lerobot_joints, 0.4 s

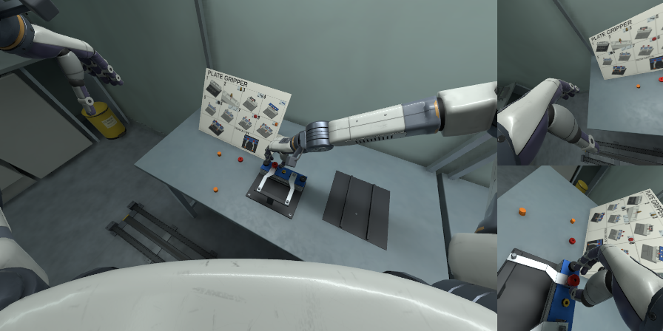R joints 105 39 -133 113 56 -23 46, 507 -99 109, 1 -1 -100, 64 76 0, 31, tips 15 24 124, 24 70 125, 6 70 125, -10 40 65, -21 39 59. L joints 63 59 -18 119 70 -112 37, 473 336 413, 0 0 -100, -100 0 0, 96, tips 15 12 123, 21 -106 124, 4 -106 125, -13 -107 122, -28 -104 102. Torso joints 778. Camera 123 1 628, 58 1 -82, 1 -100 0
{"right_j1.pos": 105.4, "right_j2.pos": 38.6, "right_j3.pos": -132.8, "right_j4.pos": 112.5, "right_j5.pos": 56.5, "right_j6.pos": -23.3, "right_j7.pos": 46.0, "right_grip.pos": 33, "right_thumb_x.pos": 14.8, "right_thumb_y.pos": 23.7, "right_thumb_z.pos": 124.3, "right_index_x.pos": 23.9, "right_index_y.pos": 69.8, "right_index_z.pos": 125.4, "right_middle_x.pos": 5.8, "right_middle_y.pos": 70.2, "right_middle_z.pos": 125.3, "right_ring_x.pos": -10.1, "right_ring_y.pos": 39.8, "right_ring_z.pos": 65.1, "right_little_x.pos": -21.5, "right_little_y.pos": 38.5, "right_little_z.pos": 58.8, "left_j1.pos": 63.3, "left_j2.pos": 59.5, "left_j3.pos": -17.9, "left_j4.pos": 118.8, "left_j5.pos": 70.4, "left_j6.pos": -112.4, "left_j7.pos": 36.7, "left_grip.pos": 100, "left_thumb_x.pos": 15.0, "left_thumb_y.pos": 12.0, "left_thumb_z.pos": 123.1, "left_index_x.pos": 21.1, "left_index_y.pos": -105.7, "left_index_z.pos": 124.2, "left_middle_x.pos": 4.0, "left_middle_y.pos": -106.2, "left_middle_z.pos": 125.3, "left_ring_x.pos": -12.6, "left_ring_y.pos": -106.9, "left_ring_z.pos": 121.5, "left_little_x.pos": -28.1, "left_little_y.pos": -104.4, "left_little_z.pos": 102.2, "t1.pos": 777.6}

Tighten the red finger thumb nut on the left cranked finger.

{"right_j1.pos": 113.4, "right_j2.pos": 31.2, "right_j3.pos": -145.3, "right_j4.pos": 109.1, "right_j5.pos": 78.5, "right_j6.pos": -8.0, "right_j7.pos": 24.0, "right_grip.pos": 33, "right_thumb_x.pos": 15.0, "right_thumb_y.pos": 23.4, "right_thumb_z.pos": 124.4, "right_index_x.pos": 24.0, "right_index_y.pos": 70.4, "right_index_z.pos": 125.5, "right_middle_x.pos": 5.8, "right_middle_y.pos": 70.5, "right_middle_z.pos": 125.4, "right_ring_x.pos": -10.2, "right_ring_y.pos": 39.8, "right_ring_z.pos": 65.2, "right_little_x.pos": -21.5, "right_little_y.pos": 39.0, "right_little_z.pos": 58.4, "left_j1.pos": 63.4, "left_j2.pos": 59.5, "left_j3.pos": -17.9, "left_j4.pos": 118.7, "left_j5.pos": 70.5, "left_j6.pos": -112.5, "left_j7.pos": 36.7, "left_grip.pos": 100, "left_thumb_x.pos": 15.0, "left_thumb_y.pos": 12.0, "left_thumb_z.pos": 123.1, "left_index_x.pos": 21.1, "left_index_y.pos": -105.7, "left_index_z.pos": 124.2, "left_middle_x.pos": 4.0, "left_middle_y.pos": -106.2, "left_middle_z.pos": 125.3, "left_ring_x.pos": -12.6, "left_ring_y.pos": -106.9, "left_ring_z.pos": 121.5, "left_little_x.pos": -28.1, "left_little_y.pos": -104.4, "left_little_z.pos": 102.2, "t1.pos": 776.4}
